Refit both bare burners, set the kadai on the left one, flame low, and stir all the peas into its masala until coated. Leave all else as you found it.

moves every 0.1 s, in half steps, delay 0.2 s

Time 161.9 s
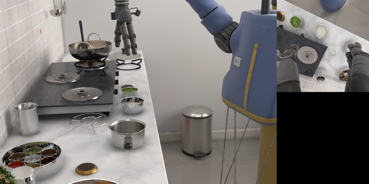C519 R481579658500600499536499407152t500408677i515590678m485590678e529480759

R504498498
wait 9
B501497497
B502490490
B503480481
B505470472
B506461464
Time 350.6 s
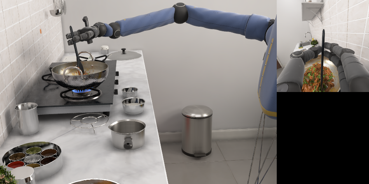C519 R423573688463499407409520536000t500487676i515510677m485511678e561562809

R502500430e476508458
R480498441
R465496455
R455498475499500498500
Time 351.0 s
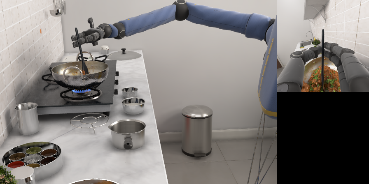C519 R429574676464500407409519535000t500487676i515510677m485511678e560559806

R451498490
R450496502
R452496512
R459496526
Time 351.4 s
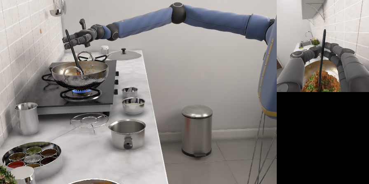C519 R419574670465501406408520535000t500487676i515511677m485509678e555562795

R467496542
R485498556499502503500
R506498564
R534496561
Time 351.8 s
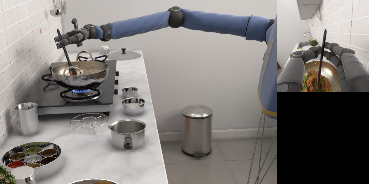C519 R410573676465501406409521535000t500487676i515511677m485509678e552567789

R556494547
R569494518
R574496487
R562498459
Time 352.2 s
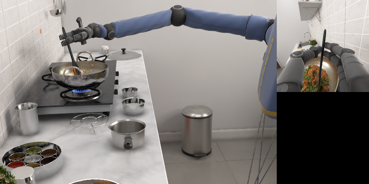C519 R415574689464500407409520536000t500487676i515511677m485510678e557565802

R546500443
R524498433
R505498436
R499498461
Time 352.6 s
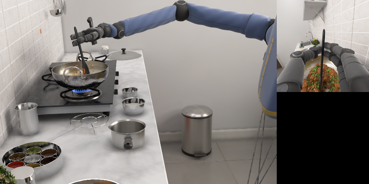C519 R428573682464500407409520536000t500487676i515510677m485510678e562560809

R501498484
hold
hold
hold
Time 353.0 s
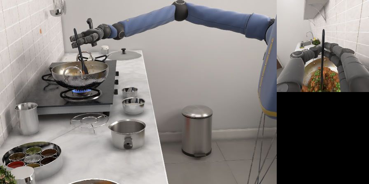C519 R428574674464500407409519535000t500487676i515510677m485511678e560559805

hold
R503498496499500498500
R503496496
hold
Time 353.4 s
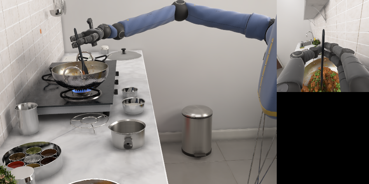C519 R428574674464500407408519535000t500487676i515510677m485511678e560559805

hold
hold
hold
R503498496
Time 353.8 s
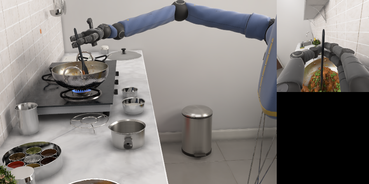C519 R428573674464500407409520535000t500487676i515510677m485511678e560559805

hold
R500496496
R488488484
R474476468
